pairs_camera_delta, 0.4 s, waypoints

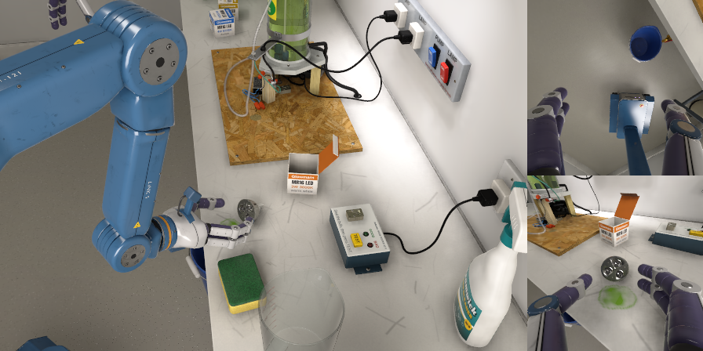R -61 75 971, 69 -13 71, 67 50 -55, 64, tips 0 -41 145, 12 40 147, -12 40 147. L -412 -326 1150, 0 73 69, 81 40 -43, 126, tips 0 75 145, 12 -74 147, -12 -74 147. Camera 764, 0 -73 -69

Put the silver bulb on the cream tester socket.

R: position x=+23 y=-5 z=+25 rotation rx=+0.5 ry=-0.1 rz=-0.7 grip=+1 thumb thumb_x=+0 thumb_y=+0 thumb_z=+0 index index_x=+0 index_y=+1 index_z=+0 middle middle_x=+0 middle_y=+0 middle_z=+0 | L: position x=+0 y=+0 z=+0 rotation rx=+0.1 ry=+0.0 rz=+0.0
